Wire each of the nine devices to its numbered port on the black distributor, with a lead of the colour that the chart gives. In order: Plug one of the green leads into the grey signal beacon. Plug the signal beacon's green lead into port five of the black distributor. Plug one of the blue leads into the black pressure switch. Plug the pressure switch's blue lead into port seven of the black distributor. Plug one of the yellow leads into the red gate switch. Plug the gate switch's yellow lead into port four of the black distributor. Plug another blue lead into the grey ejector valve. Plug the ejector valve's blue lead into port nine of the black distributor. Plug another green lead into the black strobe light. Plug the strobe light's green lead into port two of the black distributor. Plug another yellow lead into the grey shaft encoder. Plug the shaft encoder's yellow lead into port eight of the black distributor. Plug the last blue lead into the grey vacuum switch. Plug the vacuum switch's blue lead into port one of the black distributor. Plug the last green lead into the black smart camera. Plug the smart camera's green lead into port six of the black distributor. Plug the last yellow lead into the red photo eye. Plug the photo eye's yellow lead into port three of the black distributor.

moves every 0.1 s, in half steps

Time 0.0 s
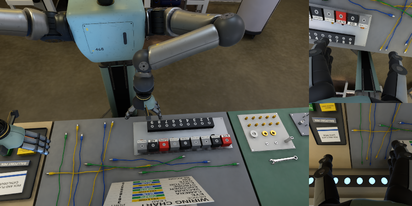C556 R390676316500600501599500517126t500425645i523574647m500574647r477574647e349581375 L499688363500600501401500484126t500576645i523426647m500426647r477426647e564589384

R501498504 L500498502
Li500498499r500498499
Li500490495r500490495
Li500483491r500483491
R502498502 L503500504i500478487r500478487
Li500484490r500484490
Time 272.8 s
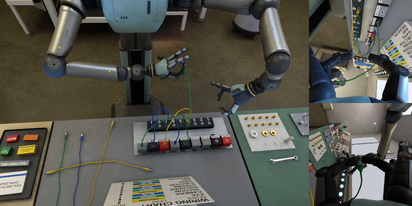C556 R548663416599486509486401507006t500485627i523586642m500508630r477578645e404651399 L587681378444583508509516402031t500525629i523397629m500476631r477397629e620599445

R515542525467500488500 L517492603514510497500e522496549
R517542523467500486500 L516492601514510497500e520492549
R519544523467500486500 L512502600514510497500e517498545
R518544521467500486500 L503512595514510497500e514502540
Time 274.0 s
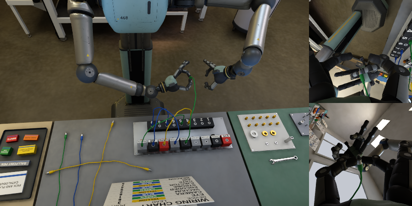C556 R562693427592471527460441571006t500485627i523586642m500509630r477578645e432669409 L582697427455580540488538408031t500525629i523397629m500476631r477397629e628605463

R512544508467500488500 L441510479502524500500
R505546505467500488500 L440510475500524500500
R501546504467500488500 L442510475498524500500
R499542504469500488500 L447510478498522500500
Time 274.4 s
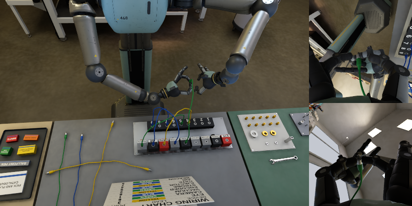C556 R564703428589470535455465582006t500485627i523586642m500509630r477578645e440674414 L570700422464580548471539413031t500525629i523397629m500476631r477397629e621602446

R499526504480500492500 L465504487500514500500
hold
hold
L499498504498500500500
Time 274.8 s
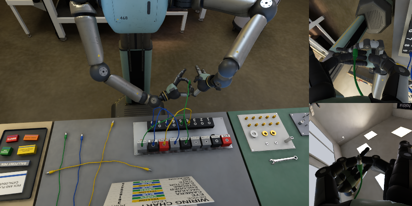C556 R564707429587469538454474585006t500485627i523586642m500509630r477578645e443675417 L566701420467580550466539415031t500525629i523397629m500476631r477397629e618602441

hold
hold
L498498500
hold
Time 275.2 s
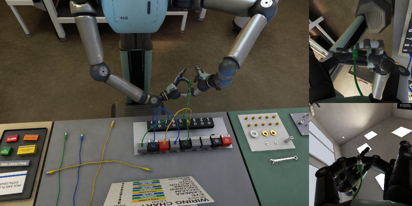C556 R564707429587469538454474585006t500485627i523586642m500509630r477578645e443675417 L566701420467580550465539415031t500525629i523397629m500476631r477397629e618602441

R498498500
R500498500 L500498500
hold
R498498500
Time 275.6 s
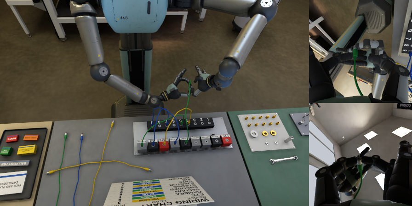C556 R564707428587469538454474585006t500485627i523586642m500509630r477578645e443675417 L566701420467580550465539415031t500525629i523397629m500476631r477397629e618602441

hold
hold
hold
L489504516
L481510528502500500500
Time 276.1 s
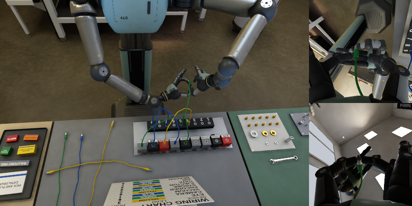C556 R564707428587469538454474585006t500485627i523586642m500509630r477578645e443675417 L565702422467580550466539415031t500525629i523397629m500476631r477397629e619602441

L480512535e503504504
L482512530502500502500
L487506519
hold
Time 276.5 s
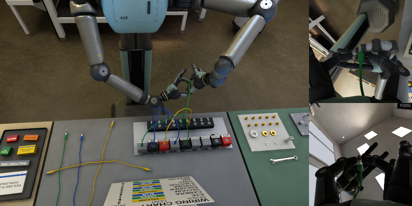C556 R564707428587469538454474585006t500485627i523586642m500509630r477578645e443675417 L562704427466579551465540415031t500525629i523397629m500476631r477397629e619604442

hold
Lt500498500m500502500
Lt500495500m500505500
hold
Lm500505500
Lt500497500m500505500
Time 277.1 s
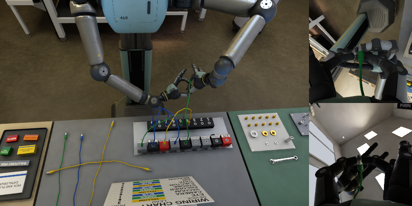C556 R564707428587469538454474585006t500485627i523586642m500509630r477578645e443675417 L562704427466579551465540415023t500521629i523397629m500481631r477397629e619604442

Lm500505500
Lt500497500m500505500
Lt500497500m500505500
Lt500496500m500505500
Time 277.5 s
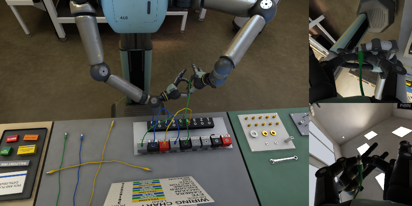C556 R564707428587469538454474585006t500485627i523586642m500509630r477578645e443675417 L562704427466579551465540415015t500519629i523397629m500486631r477397629e619604442

Lt500496500m500505500
Lt500496500m500505500
Lt500500499m500501500
Lt500494496i500502502m500510493r500503502
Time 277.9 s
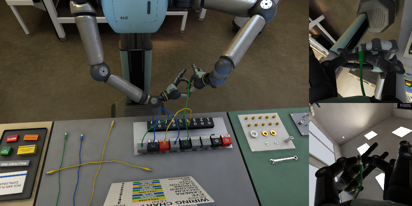C556 R564707428587469538454474585006t500485627i523586642m500509630r477578645e443675417 L562704427466579551465540415010t500516630i523397629m500489632r477397629e619604442

Lt500488491i500505504m500520485r500505505
Lt500483488i500506505m500526479r500506505
Lt500485490i500506505m500525481r500506505
Lt500484490i500506505m500526480r500506505
